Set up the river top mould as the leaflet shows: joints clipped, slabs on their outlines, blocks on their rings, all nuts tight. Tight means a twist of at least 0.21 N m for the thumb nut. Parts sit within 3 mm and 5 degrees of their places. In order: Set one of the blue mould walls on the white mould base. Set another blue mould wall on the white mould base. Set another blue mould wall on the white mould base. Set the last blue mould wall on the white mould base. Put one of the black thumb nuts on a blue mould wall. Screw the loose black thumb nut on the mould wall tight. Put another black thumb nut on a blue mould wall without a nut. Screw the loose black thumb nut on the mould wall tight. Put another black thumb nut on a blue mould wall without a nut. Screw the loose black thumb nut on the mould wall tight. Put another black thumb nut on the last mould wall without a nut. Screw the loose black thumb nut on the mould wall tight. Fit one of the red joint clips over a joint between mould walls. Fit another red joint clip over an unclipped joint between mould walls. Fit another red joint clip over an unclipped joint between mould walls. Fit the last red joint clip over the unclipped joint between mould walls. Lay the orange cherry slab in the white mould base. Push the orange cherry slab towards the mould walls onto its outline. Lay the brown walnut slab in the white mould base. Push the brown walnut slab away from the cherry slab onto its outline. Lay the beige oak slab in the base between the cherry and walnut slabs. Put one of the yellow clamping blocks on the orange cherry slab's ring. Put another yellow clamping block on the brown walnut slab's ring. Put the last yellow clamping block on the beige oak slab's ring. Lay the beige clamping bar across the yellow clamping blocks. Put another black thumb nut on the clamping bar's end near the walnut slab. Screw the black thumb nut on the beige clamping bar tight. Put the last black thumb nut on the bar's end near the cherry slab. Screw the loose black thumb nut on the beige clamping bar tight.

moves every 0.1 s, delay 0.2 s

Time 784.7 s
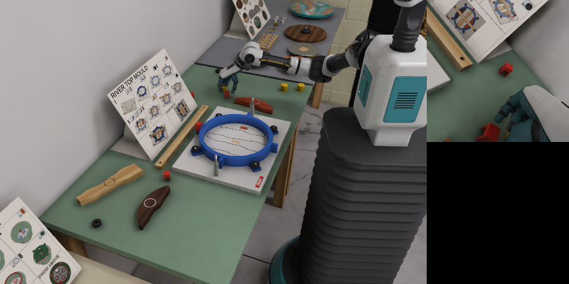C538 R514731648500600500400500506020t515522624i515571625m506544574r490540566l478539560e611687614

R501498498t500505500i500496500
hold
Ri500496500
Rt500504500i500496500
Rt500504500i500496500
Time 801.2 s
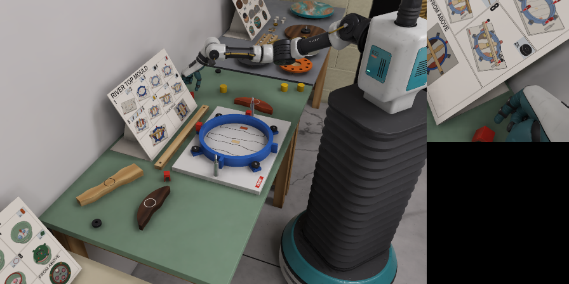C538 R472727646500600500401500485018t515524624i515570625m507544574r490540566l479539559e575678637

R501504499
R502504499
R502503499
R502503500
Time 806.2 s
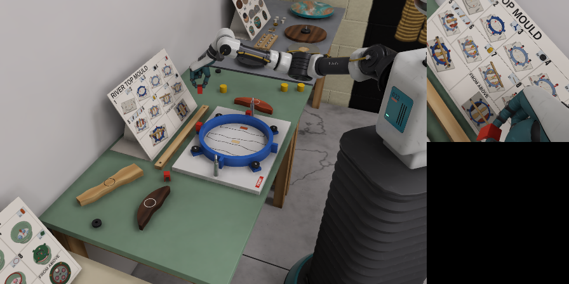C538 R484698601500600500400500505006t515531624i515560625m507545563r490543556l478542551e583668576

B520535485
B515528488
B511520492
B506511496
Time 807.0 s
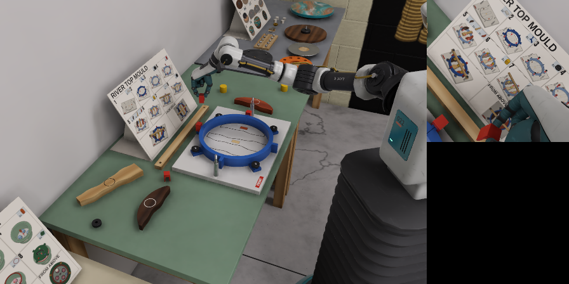C538 R486698588500600500401500511006t515531624i515560625m507545563r490543556l478542551e584668559

hold
hold
hold
hold
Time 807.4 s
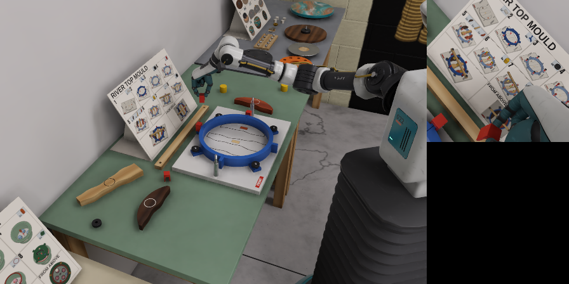C538 R486698587500600500401500511006t515531624i515560625m507545563r490543556l478542551e584668559

R504498491500492500500
R507498480500484500500
R510497469500474500500
R512497462500467501500
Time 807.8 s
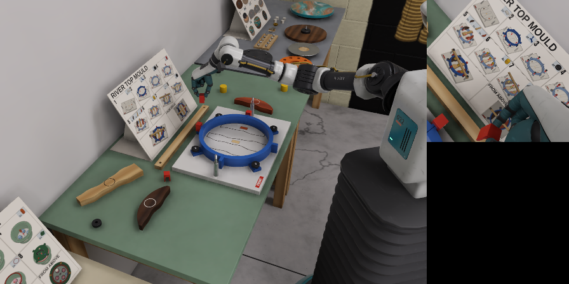C538 R486699586500600500400500505006t515531624i515560625m507545563r490543556l478542551e585668560

R512497457499462501500
R513498455499461500500
R513498454499461500500
R513498451499462500500
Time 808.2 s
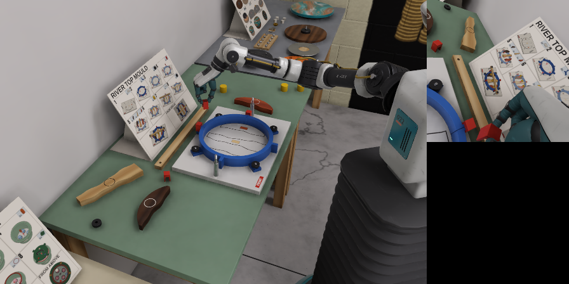C538 R490698571500600500408500462006t515531624i515560625m507545563r490543556l478542551e588666562

R515498447499465501500
R516497443499470501500
R517498442500478500500
R517498442500485500500
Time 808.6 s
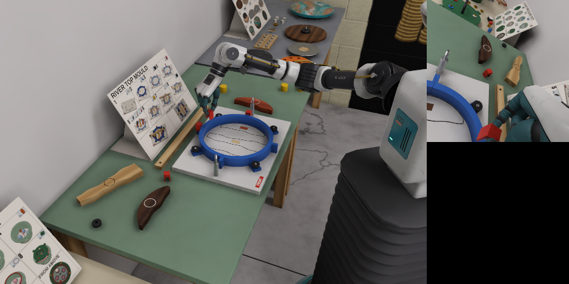C538 R496699549499600500440499420006t515531624i515560625m507545563r490543556l478542551e585669560

R516501443499489500500t503519494
R516505445499491500500
R513518454499493500500
R510530466499495500500
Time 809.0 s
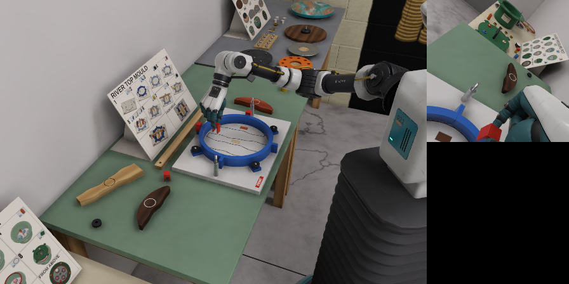C538 R501699530499600500454499411006t516531624i515560625m507545563r490543556l478542551e586675556

R506535480499497499500
R503529492
R501517498
hold
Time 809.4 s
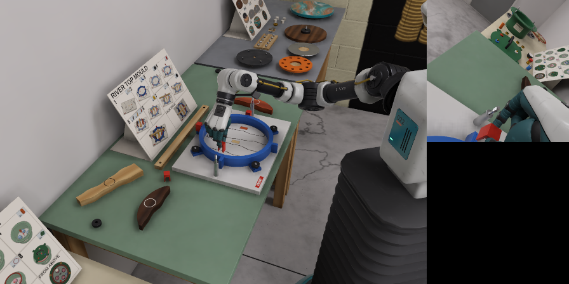C538 R504711518499600499460499409006t516531624i515560625m507545563r490543556l478542551e588685550

R501499499
hold
hold
R501500499500499501500
R501502499501498501500
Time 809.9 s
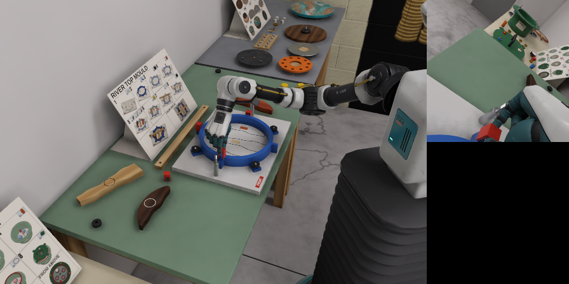C538 R504714518499600499459499409006t516531624i515560625m507545563r490543556l478542551e588685550

R500504499501497501500
R500504498
R500504498
R501504499
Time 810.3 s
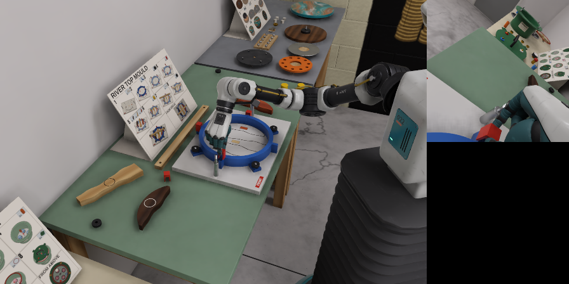C538 R504716518498600499462499407006t516531624i515560625m507545563r490543556l478542551e588686549

R501505499
R501505499
R501505499
R501504499
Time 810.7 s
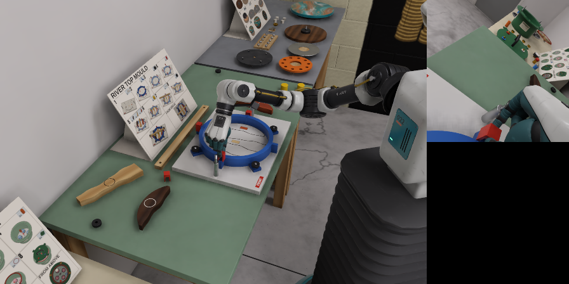C538 R504718518498600499462499407006t516531624i515560625m507545563r490543556l478542551e588688548

R501504499
R501504499
R501505500
R501505499
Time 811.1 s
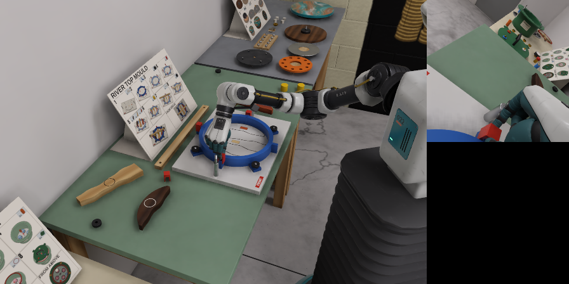C538 R504720518498600499462499407006t516531624i515560625m507545563r490543556l478542551e589689547

R501505499
R501504499
R501504499
hold
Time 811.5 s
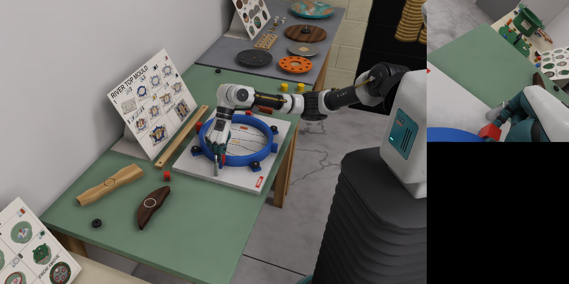C538 R504722518498600500462499407006t516531624i515560625m507545563r490543556l478542551e589689546

hold
Rt501510497i502490497
R501503499t499500500i500499500
Rt500498500i500502500
R501501499t500495500i499503499
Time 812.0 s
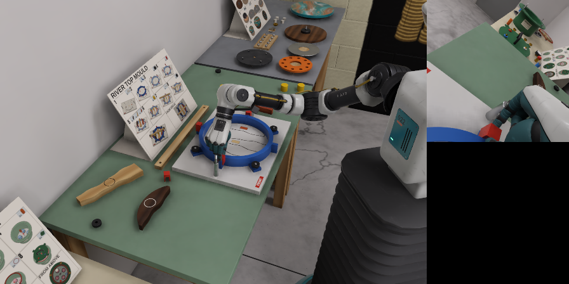C538 R504722518498600500462499407007t516531624i515561626m507545563r490543556l478542551e589689546

R500497499t500492500i500506499m500500502r500499502l500499501
R500491499t500491501i500507500m500501504r500496503l500500503
R500484499500500499500t499492501i500505500m500499504r500499505l500499504
R501480499t500499500i500501500m499498508r500499504
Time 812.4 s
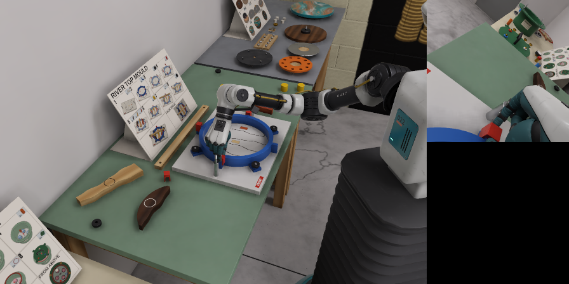C538 R504721518499600500462499407014t516526624i515567625m507545564r490542557l478541552e589689547

R501486499500500499500t500502500m499498507r499501505l501498505
R501493499l501498503
Rr500500503l501499503
Rm500501501r500500502
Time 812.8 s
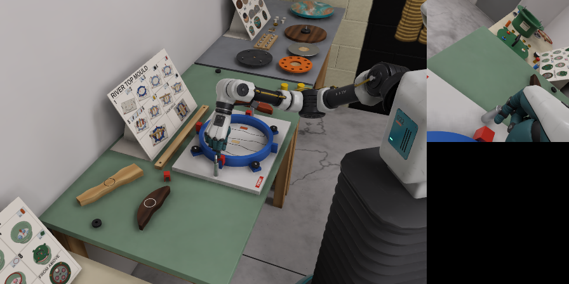C538 R504716518500600500462500407017t515524624i515570625m506543573r490541563l478539558e587687548

hold
Rr500499501l500500501
Rm500500501r500499501
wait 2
R499487499t500498500i500502500
R495476498500503500500
R484466495500510500500
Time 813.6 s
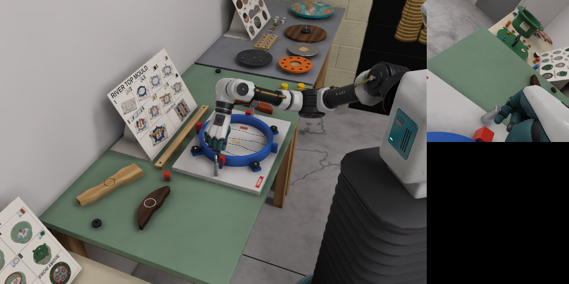C538 R504716518500600499462499407017t515524624i515570625m506543574r490540566l478539560e587687548

R471467492500518500500
R459477489500525500500
R451489487501530500500
R447497486501533499500
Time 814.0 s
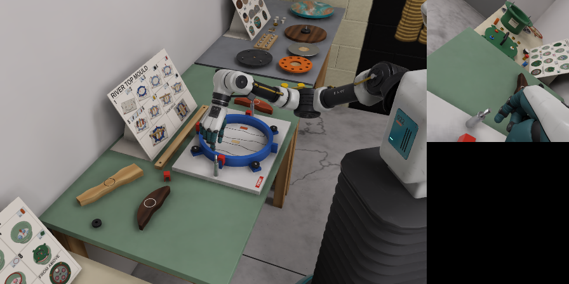C538 R494704516500600499444499417020t515523624i515571625m506544574r490540566l478539560e578686541

R447498486501533500500
R447499487501533501500
R449501487501533501500
R453511488501530500500
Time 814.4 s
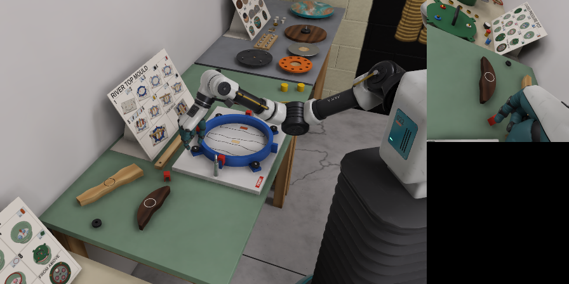C538 R475703511501600499416500445020t515523624i515571625m506544574r490540566l478539560e564688519

R460522489502526501500
R473536492502518501500
R487542496501510501500
R497540499
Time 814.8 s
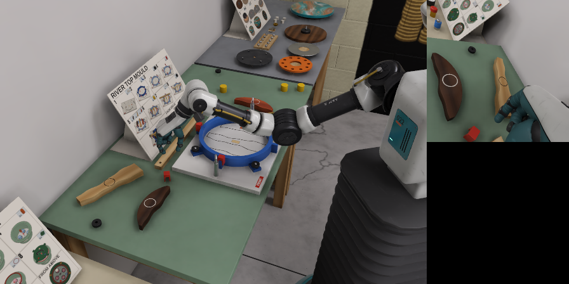C538 R457709507501600499402501480020t515523624i515572625m506544574r490540566l478539560e556682503

R501530500501501501500
R502517499
hold
hold
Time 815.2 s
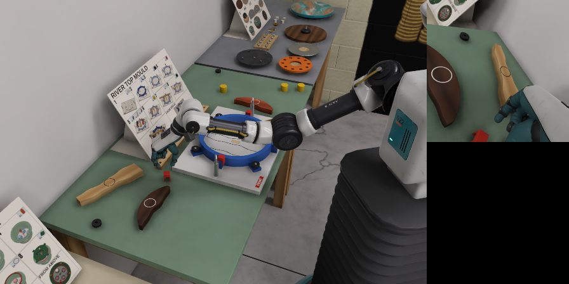C538 R455723507500600500401500486020t515523624i515572625m506544574r490540566l478539560e557684501

hold
hold
R501500500
R501502500
R502503500500501500500
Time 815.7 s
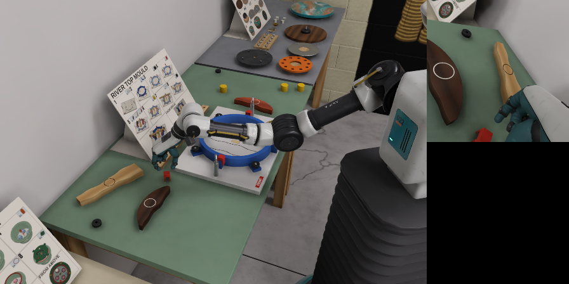C538 R455724507500600500401500486020t515523624i515572625m506544574r490540566l478539560e557685501

R502504500
R502504500
R501504499
R501504499
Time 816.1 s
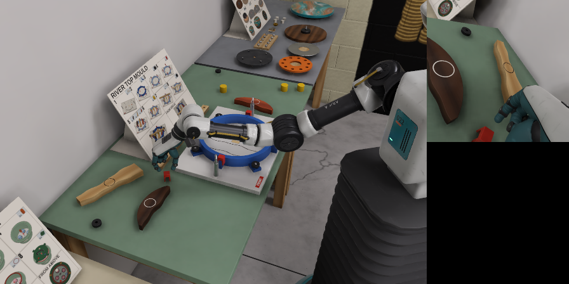C538 R455727507500600500401500486020t515523624i515572625m506544574r490540566l478539560e558685501

R501504499
R502503500
R502503499
R502504499
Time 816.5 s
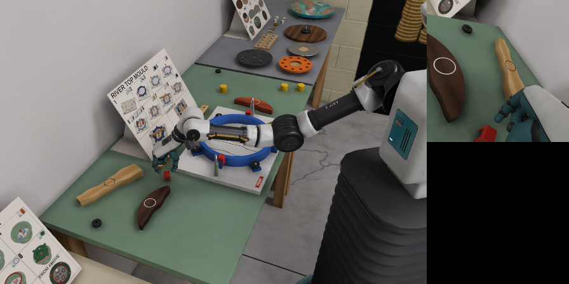C538 R455729507500600500401500486020t515523624i515572625m506544574r490540566l478539560e558685501

R501504499
R501504500
R501503499
hold
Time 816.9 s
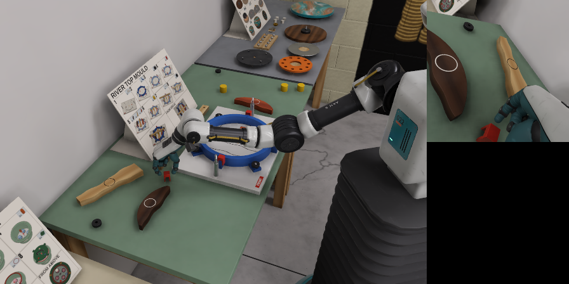C538 R455731507500600500401500486020t515523624i515572625m506544574r490540566l478539560e558685501

hold
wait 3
Rt500505500i500496500
hold
Ri500496500
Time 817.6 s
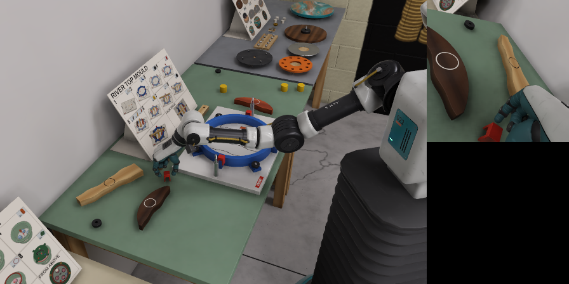C538 R455732507500600500401500486020t515523624i515571625m506544574r490540566l478539560e558685500

Rt500504500i500496500
Ri500496500
Rt500504500i500496500
Rt500504500i500495500
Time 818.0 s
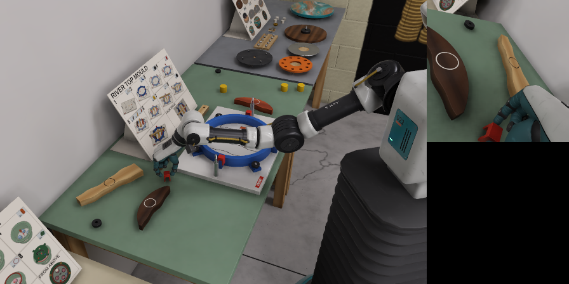C538 R455732507500600500401500486011t516528624i516566625m506544574r490540566l478539560e558685500

Rt499499500i499500500
Rt500506498i501493498m500500499r500500499l501500499
Rt501514495i502486495m500500497r500500497l501500497
Rt502520493i503481493
Rm500500497r500500497l501500497
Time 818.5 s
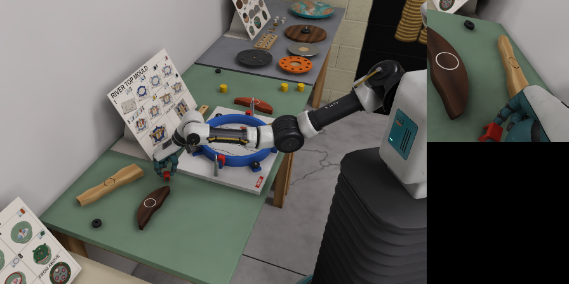C538 R455732507500600500401500486008t515530624i515564625m506544574r490540565l479539559e558685500

R501491500m500500497r500500497l501500497
R501478500m500500497
R501462500m500500497r500500497l500500498
R502449499m500500497r500501497l500500498
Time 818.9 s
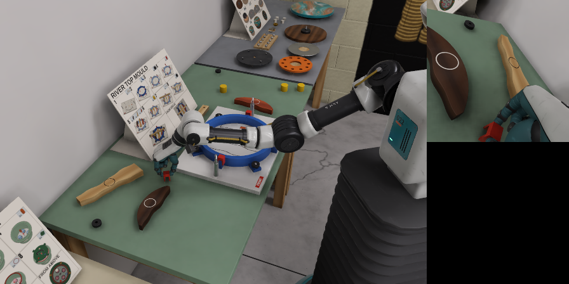C538 R455729507500600500401500486006t515532624i515563625m506544569r490540561l479539555e558685501

R504442499500498500500
R508440500500495500500m500500497r500501498l500501498
R520448504500488500500
R536462509500477500500m500500497r500501498
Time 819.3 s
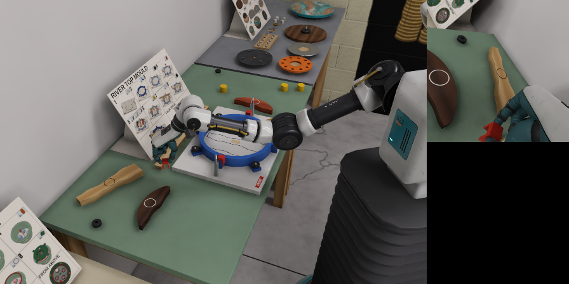C538 R455711507500600500401500485006t515532624i515563625m506544567r490540558l479539553e556682503

R549479512500469500500
R555490513500465500500m500501498r500501499l500501499
R551497510499468499500
R541499507499474499500
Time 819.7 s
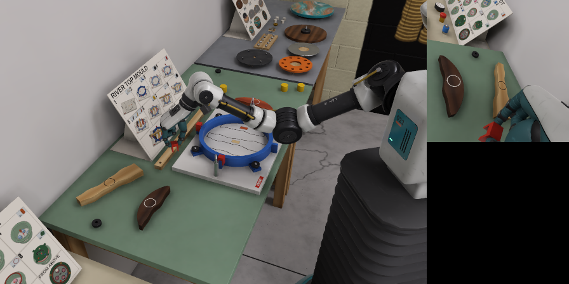C538 R469698511499600501410499456007t515532624i515563625m506544563r490541556l479540552e563686518

R527499504499483499500r499502499l500501500
R513499501499491499500
hold
R501499499
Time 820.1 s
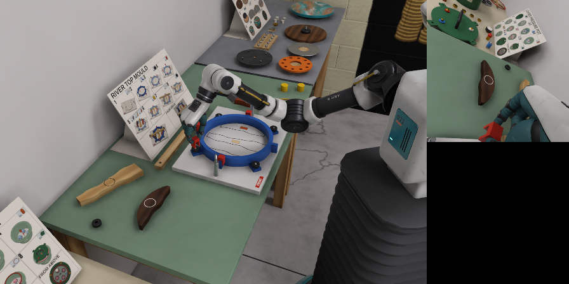C538 R483698514499600500428499431007t515532624i515563625m506545563r490543556l478542551e570687530

hold
hold
hold
B497502495
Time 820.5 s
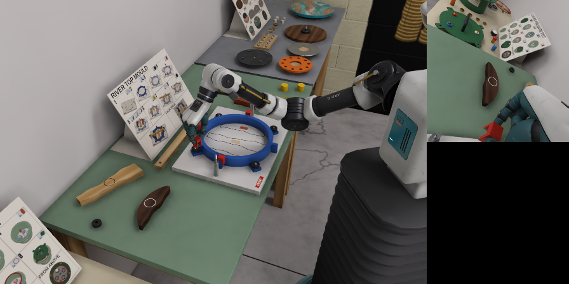C538 R483698514500600500429500430007t515532624i515563625m506545563r490543556l478542551e569686530

B489506482
B479512464
B470518449
B465521440
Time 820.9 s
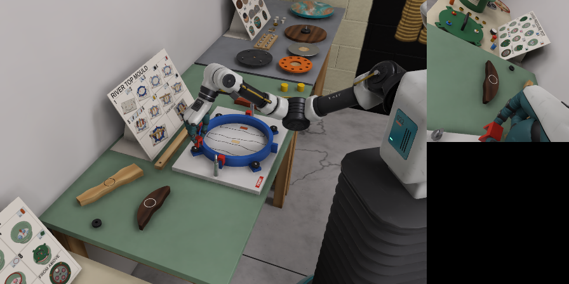C538 R490699520500600499425500433007t515532624i515563625m506545563r490543556l478542551e579687533

B465521441
B469518449
B479512464
B490505482
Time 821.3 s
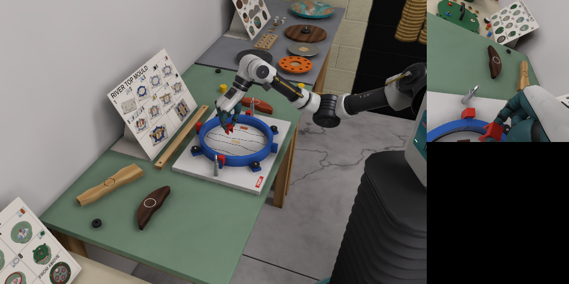C538 R522697537499600500415499447007t515532624i515563625m506545563r490543556l478542551e608687535

hold
hold
hold
R504496497501500500500
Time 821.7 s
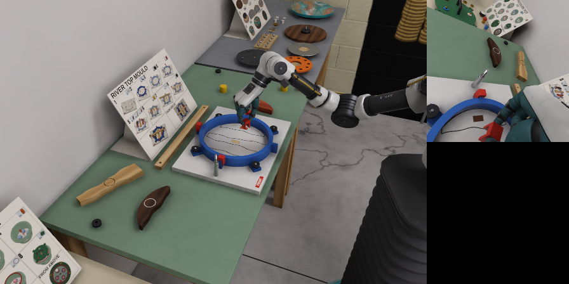C538 R526699540500600499414499449007t515532624i515563625m506545563r490543556l478542551e613686535

hold
hold
hold
hold
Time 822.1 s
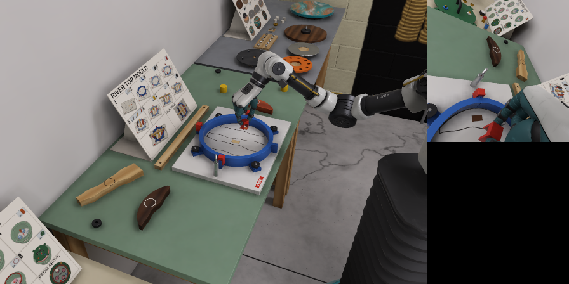C538 R526698540500600500414500449007t515532624i515563625m506545563r490543556l478542551e614687535

hold
hold
R513498499500493500500
R525498499500486500500
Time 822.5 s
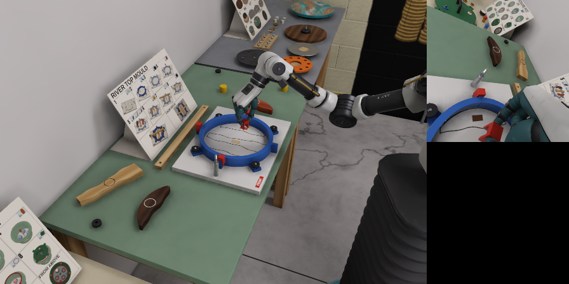C538 R526699540500600500414500449007t515532624i515563625m506545563r490543556l478542551e614687535

R540498500500477501500
R548498499499471501500
R553503499499468501500
R551510499499470501500
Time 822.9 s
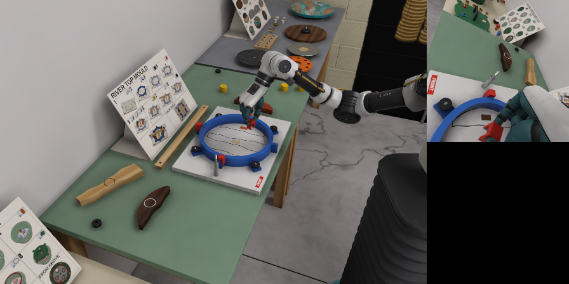C538 R537699540499600500427500432007t515532624i515563625m506545563r490543556l478542551e625683546

R541523498499476500500
R527532498499484500500
R513534498499491500500
R505527499
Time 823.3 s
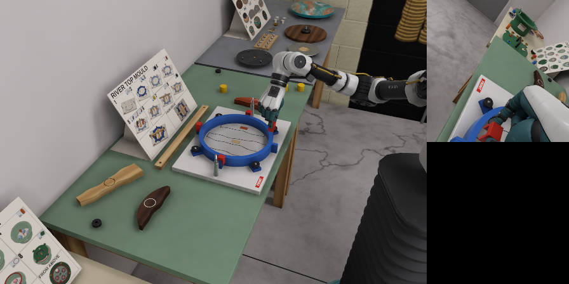C538 R554705539498600499456499410007t516532624i515563625m506545563r490543556l478542551e639678555

R501516499
hold
hold
Rt500517494i503481493
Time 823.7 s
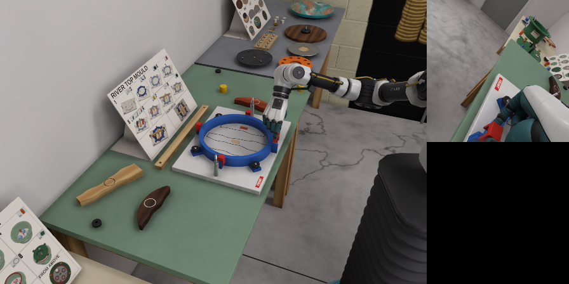C538 R556715539498600498461498408007t515532624i515563625m506545563r490543556l478542551e641681553

R501498499
R501500499
R501502499
R500504499
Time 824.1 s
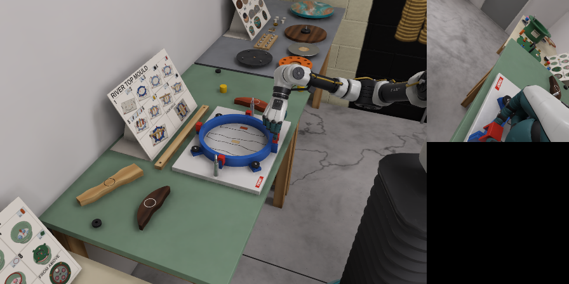C538 R556715539498600499461498408007t514532624i515563625m506545563r490543556l478542551e641681553

R500504498500499500500t502518494
R500505498
R500505499
R501505499
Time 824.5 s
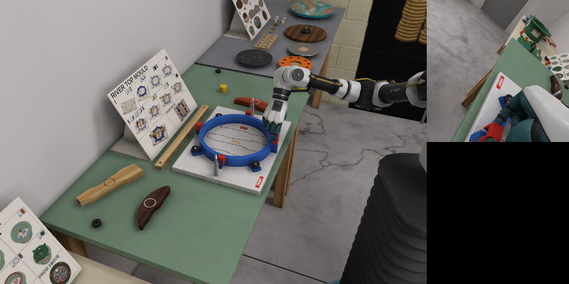C538 R556717539499600498462498408007t514532624i515563625m506545563r490543556l478542551e640683552

R501504499
R501504499
R501505499t503518494
R501505499
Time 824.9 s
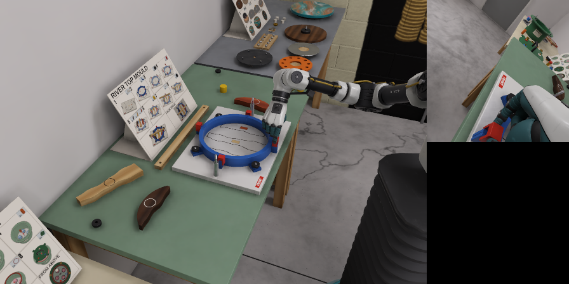C538 R556719539498600498462498408007t514532624i515563625m506545563r490543556l478542551e640684551

R501505499
R500505499
R500505499
R500505499
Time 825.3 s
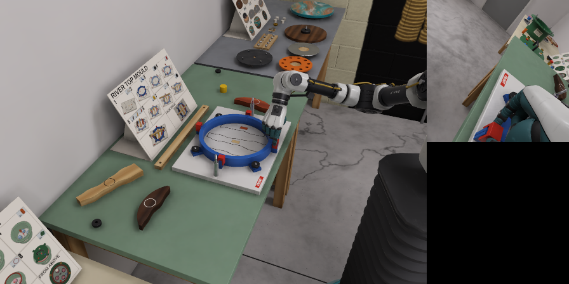C538 R556722539499600498462498408007t515532624i515563625m506545563r490543556l478542551e640685550

R501503499
hold
hold
Rt502513496i502486496
